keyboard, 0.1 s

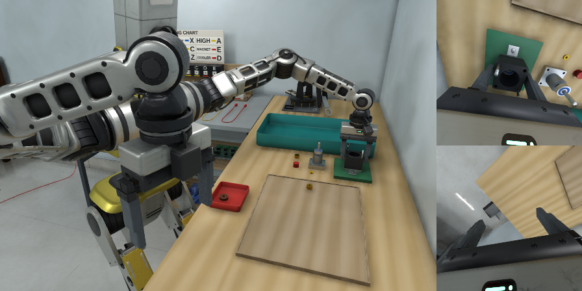R -68 270 360, 0 100 0, 69 0 73, 110. L 460 511 986, 0 100 0, -94 0 34, 64. Base. Camera 1369, -1 42 91, 100 3 0

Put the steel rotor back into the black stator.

L> r7
